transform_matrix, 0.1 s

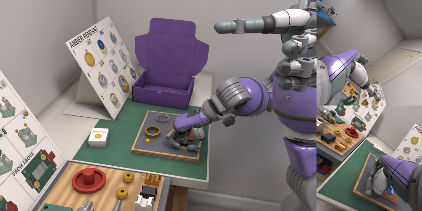R 448 -32 20, 4 -1 -100, 98 -20 4, 9, tips 17 29 106, 18 64 108, 6 43 69, -10 41 61. L 434 349 458, 93 36 -2, 36 -93 -3, 96, tips 15 12 123, 21 -106 124, 4 -106 125, -13 -107 122. Base. Camera 536 660 540, -1 -88 -48, -100 -2 5
right matrix: 0.201 0.979 0.041 0.448 0.980 -0.200 -0.007 -0.032 0.001 0.041 -0.999 0.020; gripper: 0.009; thumb: 0.017 0.029 0.106; index: 0.018 0.064 0.108; middle: 0.006 0.043 0.069; ring: -0.010 0.041 0.061
left matrix: 0.028 0.359 0.933 0.434 -0.024 -0.933 0.360 0.349 0.999 -0.033 -0.017 0.458; gripper: 0.096; thumb: 0.015 0.012 0.123; index: 0.021 -0.106 0.124; middle: 0.004 -0.106 0.125; ring: -0.013 -0.107 0.122
base: 0.000 0.000 0.000

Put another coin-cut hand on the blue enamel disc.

right matrix: 0.200 0.979 0.041 0.449 0.980 -0.200 -0.007 -0.032 0.002 0.042 -0.999 0.025; gripper: 0.006; thumb: 0.017 0.031 0.105; index: 0.018 0.061 0.107
